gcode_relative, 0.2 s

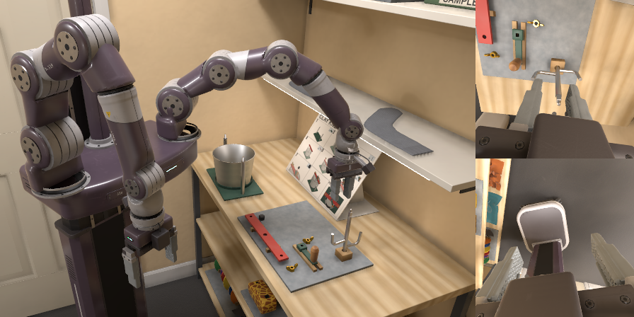R 319 -144 259, 0 0 -100, 0 -100 0, 94. L 479 455 226, 0 1 -100, 52 85 1, 34. Base. Camera 894 -563 882, -56 69 -45, 78 63 1

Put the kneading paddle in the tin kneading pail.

T2 G91 G1 X25.7 Y-6.1 Z-1.8 A0.0 B0.4 C2.3 S33.9
